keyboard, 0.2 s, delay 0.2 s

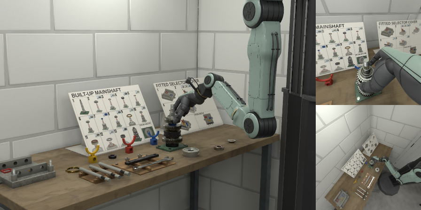R 73 398 1916, -56 82 -12, -21 0 98, 44, tips 19 13 149, 19 100 150, 8 54 75, -13 51 67. Base. Camera 1362, 0 17 98, 100 0 0

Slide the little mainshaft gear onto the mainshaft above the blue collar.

> z21 thumb -2 -24 0 index -1 23 -1 middle 0 1 6 ring 0 -1 6
